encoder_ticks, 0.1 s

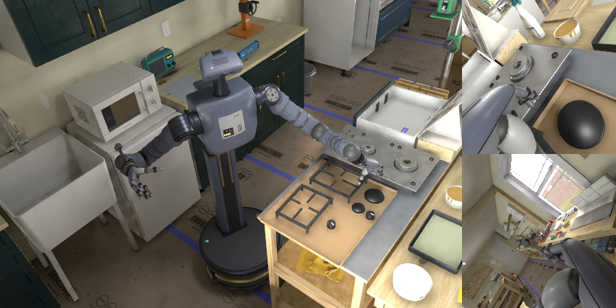R joints -39 31 78 133 112 -47 59, 327 -441 1259, 67 74 7, 74 -67 -1, 96, tips 15 -12 123, 21 106 124, 4 106 125, -13 107 122, -28 104 102. L joints 31 38 -16 90 3 -112 84, 534 476 943, 0 2 -100, -7 -100 -2, 96, tips 15 13 123, 24 -106 124, 6 -99 125, -10 -40 66, -22 -39 60. Torso joints 755. Base. Camera 1506 -578 2269, -72 29 -63, 45 89 -11
1601,2396,2937,3556,3326,1516,2715,96,15,-12,123,21,106,124,4,106,125,-13,107,122,-28,104,102,2398,2483,1870,3077,2085,777,3002,96,15,13,123,24,-106,124,6,-99,125,-10,-40,66,-22,-39,60,755,0,0,2048

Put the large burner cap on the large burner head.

1601,2396,2937,3556,3326,1516,2715,96,15,-12,123,21,106,124,4,106,125,-13,107,122,-28,104,102,2399,2483,1870,3077,2085,777,3002,96,15,13,123,23,-106,124,6,-106,125,-10,-40,65,-21,-39,59,755,0,0,2048
